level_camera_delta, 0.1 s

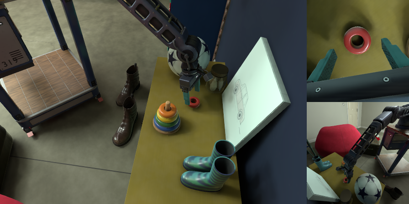R 164 663 617, 17 98 -11, -55 0 -83, 84. Camera 1187, -1 75 66, 100 1 0

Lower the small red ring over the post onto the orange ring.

R500502500500500500500
